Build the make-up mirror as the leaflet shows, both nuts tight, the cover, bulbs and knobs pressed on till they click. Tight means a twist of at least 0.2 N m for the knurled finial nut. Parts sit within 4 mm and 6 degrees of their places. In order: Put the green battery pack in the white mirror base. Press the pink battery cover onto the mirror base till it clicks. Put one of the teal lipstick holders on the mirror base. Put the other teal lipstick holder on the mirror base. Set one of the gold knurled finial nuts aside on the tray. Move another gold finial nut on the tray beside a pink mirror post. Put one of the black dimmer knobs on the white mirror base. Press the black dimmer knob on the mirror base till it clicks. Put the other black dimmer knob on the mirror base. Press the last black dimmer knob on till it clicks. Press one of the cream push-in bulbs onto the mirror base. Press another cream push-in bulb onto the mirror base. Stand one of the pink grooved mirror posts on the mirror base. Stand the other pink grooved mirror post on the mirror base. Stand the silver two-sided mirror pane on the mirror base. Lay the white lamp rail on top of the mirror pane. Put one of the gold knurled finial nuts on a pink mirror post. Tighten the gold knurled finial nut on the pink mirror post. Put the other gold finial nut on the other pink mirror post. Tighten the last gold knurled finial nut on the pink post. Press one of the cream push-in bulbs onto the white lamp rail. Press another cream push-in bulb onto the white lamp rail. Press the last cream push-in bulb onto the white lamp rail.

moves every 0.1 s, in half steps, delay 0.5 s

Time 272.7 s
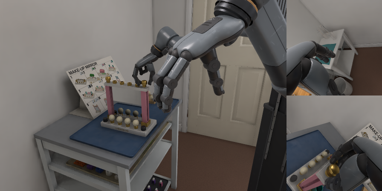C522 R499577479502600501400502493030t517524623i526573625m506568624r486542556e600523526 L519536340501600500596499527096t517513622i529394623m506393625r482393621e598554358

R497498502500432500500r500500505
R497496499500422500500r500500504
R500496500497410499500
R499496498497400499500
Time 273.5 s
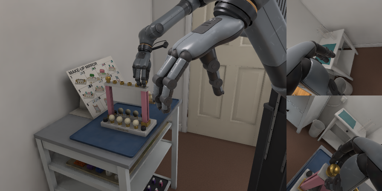C522 R499578479500600502470502405030t516523623i526570625m506571624r487540565e573489540 L519536339501600500596499527096t517513622i529394623m506393625r482393621e598554358

R499498498500462500500t500504500i500496500m500496500
Rt500503499i500498499m500498499
Rt502517495i499491497m500492497r500500498
R500500500500530500500t502520494i499490497m500492497r500500497
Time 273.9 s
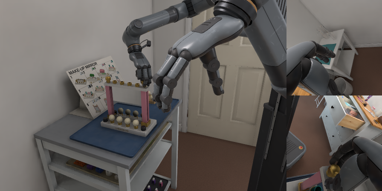C522 R499578479500600500548500412029t516524623i526569625m506570624r487540566e559501535 L519536340501600499596499527096t517513622i529394623m506393625r482393621e598554358

R501500497500576500500t502515495i499492498m500494498
R503500501500604500500t502517494i499490497m500493497r500500497
R504500502500612500500t503518494i499489497m500492497r500500497
R503500501500608500500t503520493i499488496m500491496e568440529
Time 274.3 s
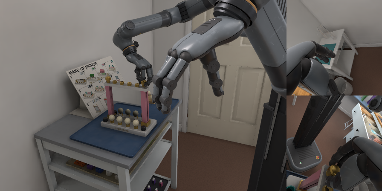C522 R498578479500600500577500436020t517528623i525565625m506565624r487540566e551506530 L519536339501600500596499527096t517513622i529394623m506393625r482393621e598554358

R501500502500602500500t503522492i499487496m500490496r500500497
R500500500501592502500t503523491
R499500498499576503500i499486496m500489496r500501497
R499500498498564501500t503522492e534480506
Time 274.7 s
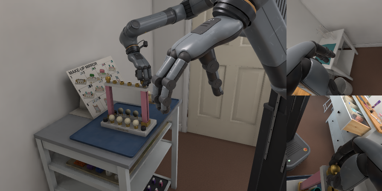C522 R498578479501600501539500408017t517531622i525565624m506564623r487540563e561501535 L519536339501600500596499527096t517513622i529394623m506393625r482393621e598554358

R500498500498560501500t503521493i499487496m500490497r500501498
R501498502499566503500t503520494i499488497m500491497r500501499
R501500502501578502500t503517495i499490497m500493497r500501499
R500500500501586502500t502513496i499492498m500495498r500501499
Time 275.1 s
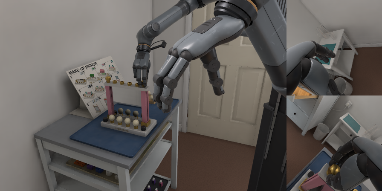C522 R499578480501600502463502407016t516531622i525564624m506563623r487540559e573487540 L519536340501600500596499527096t517513622i529394623m506393625r482393621e598554358

R499500498501596502500t502510497i500494498m500496498
R497502499502606499500t501507498i500495499m500497499
R496502498502610499500
R497502499503610501500t502511497i499493498m500496499
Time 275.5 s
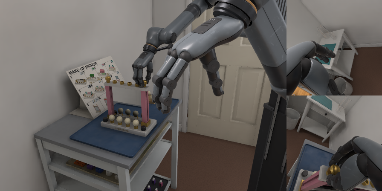C522 R499578479501600500423501436016t516531623i525564624m506563624r487542557e585495540 L519536339501600500596499527096t517513622i529394623m506393625r482393621e598555358

R496500500503612501500t502513497
R497500502502604499500t502510498i500495499e440572398
R497500499502562499500t500503499i500498499m500499499
R499500498502520499500t500499500i500501500m500501500
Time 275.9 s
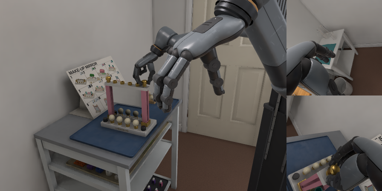C522 R499578479501600500400501504017t517530623i525564625m506563624r486543556e601527524 L519536339501600500596499527096t517513622i529394623m506393625r482393621e598555358

Rt500499500i500502500m500502500
R499500503502500499500t500498500i500503500m500502500
R499500503t500498500i500503500m500503500
Rt501496500i501506501m500504500
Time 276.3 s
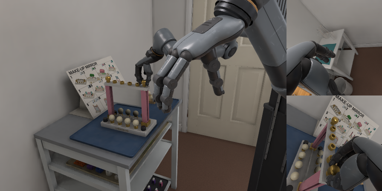C522 R498577479500600500435500576017t517530623i525564625m506563624r486543556e593547501 L519536339501600500596499527096t517513622i529394623m506393625r482393621e598554358

hold
Rt500498500i501507501
Ri501507501
Ri501508501
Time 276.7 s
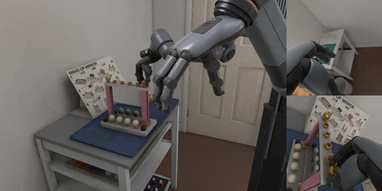C522 R498577479500600500443500582021t516527623i525565624m506565624r486543556e591549498 L519536339501600500596499527096t517513622i529394623m506393625r482393621e598554358

hold
Ri501508501
hold
Ri501508501
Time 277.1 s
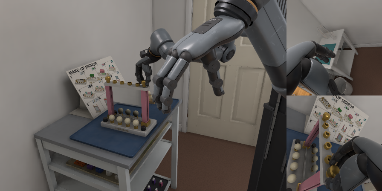C522 R498577479501600501443500582027t517524623i525567624m506569624r486543556e591549498 L519536339501600500596499527096t517513622i529394623m506393625r482393621e598554358

R498502501500492500500
R497502499499452498500i501508501
R498502497499410498500i501508501e545440587
R499502498497392499500
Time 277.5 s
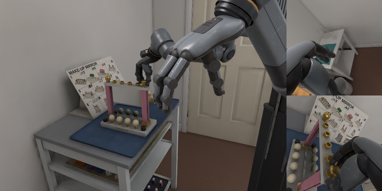C522 R498577479500600501443500582028t516524623i525568624m506569624r486543556e591549498 L519536339501600500596499527096t517513622i529394623m506393625r482393621e598554358

R500504500497388499500e533400606
R500504500498388501500
R500500500498390501500i500501500r500499502
R500498500498400501500i500495500
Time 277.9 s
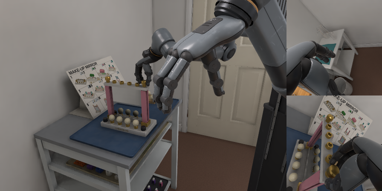C522 R498577478501600501424500565029t516524623i526570624m506569624r486543556e596542508 L519536339501600500596499527096t517513622i529394623m506393625r482393621e598554358

R500498500497410499500i499494499m500502501
R500500500497418499500m500503501
R497500499498430501500r500499504
R497500502500442500500r500499505e412402505
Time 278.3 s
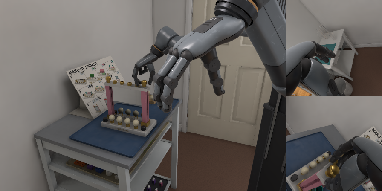C522 R499578479501600501400501498032t516524623i526577625m506568624r486543556e600526525 L519536340501600500596499527096t517513622i529394623m506393625r482393621e598554358

R497498502500444500500r500499506e449470496
R499496503500436500500r500499505e484540496
R500496500499416498500t501499500
R502498499498400497500r500500502
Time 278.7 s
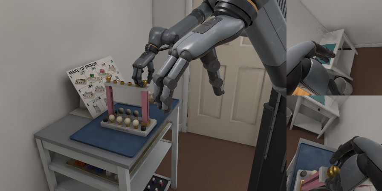C522 R499578479501600501425501433030t516524623i526571625m506569624r487542558e585495540 L519536340501600500596499527096t517513622i529394623m506393625r482393621e598554358

R497498499497392499500
R496500498499390498500t500504500i500497500m500496500
R498502497501388497500i500496500m500495500
R498502497502402499500t500504500i500496500m500495500
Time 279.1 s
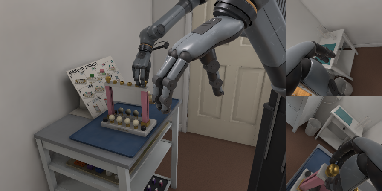C522 R498578479500600502463502407030t516524623i526571624m506570624r487540565e573487540 L519536339501600500596499528096t517513622i529394623m506393625r482393621e598554358

R499500498500444500500t500504500i500496500m500496500
Ri500496500m500500499
Rt498505499i500498500m500497499
R501500502502514499500t501514496i500493498m500493497r500500497
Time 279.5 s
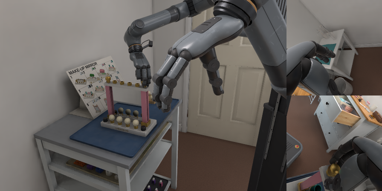C522 R498578480500600500540500408030t517523623i526570624m506570624r487540567e560501535 L519536340501600499596499527096t517513622i529394623m506393625r482393621e598554358

R500502500502556499500t502519494i499491497m500490497
R500500500500594500500t502516494m500492497r500500497
R503500501500610500500t502519494i499489497m500490497r500500497
R504500502500610500500t503520493i499488496m500489496r500500497e573442533
